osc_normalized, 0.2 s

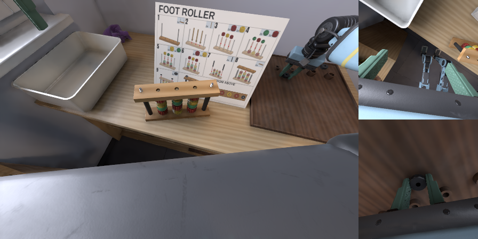R 611 -573 781, 9 -6 -99, 59 81 1, 29. L 497 295 1085, -9 0 -100, 0 -100 0, 110. Base. Head -6 63. Camera 203 -6 1202, 45 -4 -89, -10 -100 0

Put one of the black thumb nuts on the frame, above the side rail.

[0.000, 0.000, 0.000, 0.000, 0.000, 0.000, 0.62, 0.000, 0.000, 0.000, 0.000, 0.000, 0.000, -1.00, 0.000, 0.000, 0.000, 0.000, 0.000]
